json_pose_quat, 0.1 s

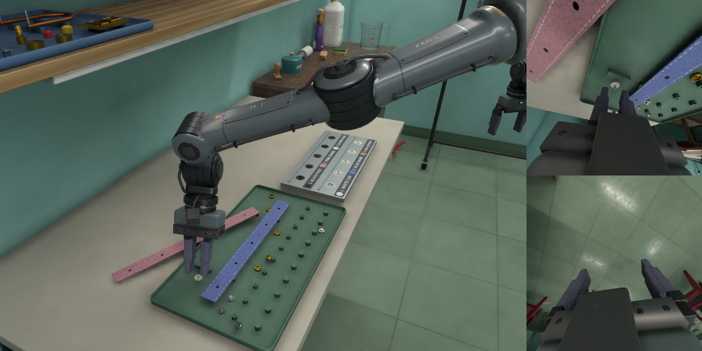R 527 -268 46, 0 0 -100, 0 -100 0, 94. L 112 837 40, -36 17 -92, -42 -91 0, 22. Base. Camera -502 835 627, 83 -19 -52, -23 -97 -1
{"right": {"position": [0.527, -0.268, 0.046], "rotation": [0.000, -1.000, 0.000, 0.000], "gripper": 0.094}, "left": {"position": [0.112, 0.837, 0.040], "rotation": [0.045, -0.957, 0.209, 0.198], "gripper": 0.022}, "base": [0.000, 0.000, 0.000]}

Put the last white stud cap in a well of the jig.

{"left": {"position": [0.113, 0.837, 0.039], "rotation": [0.022, -0.969, 0.213, 0.121], "gripper": 0.025}}
